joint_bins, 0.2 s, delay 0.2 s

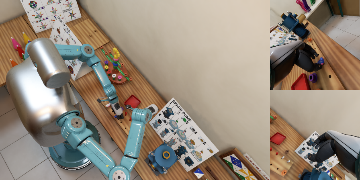R joints 66 78 -48 125 71 -75 38, 441 -329 368, 0 0 -100, 99 13 0, 34, tips 15 22 124, 21 71 125, 4 71 126. L joints 69 0 -109 80 60 -32 10, 346 -148 72, 0 0 -100, -12 99 0, 31, tips 15 -24 125, 22 -69 125, 4 -70 125. Torso joints 375. Base. Camera 50 -596 1532, 31 34 -89, 85 -53 10

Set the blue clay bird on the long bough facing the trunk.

128 128 128 128 128 128 128 91 128 128 128 128 128 128 128 128 128 126 127 127 124 128 130 126 80 128 128 128 128 128 128 128 128 128 128 128 128 128
